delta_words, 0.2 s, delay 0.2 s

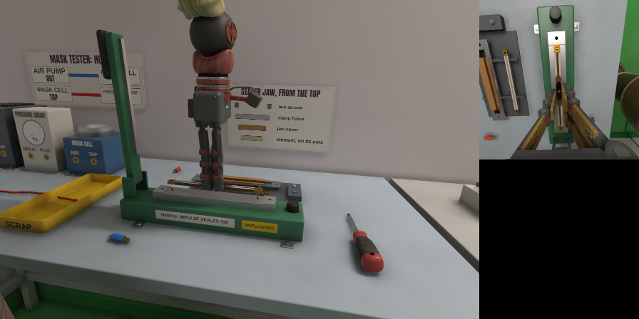R -49 195 509, 0 100 1, -19 1 -98, 11. Base. Camera 296, 1 29 96, 100 -3 0

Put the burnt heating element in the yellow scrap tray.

R left 40 up 25 near 17 tipaway 3 ccw 7 tipright 2 close 11 B500500500
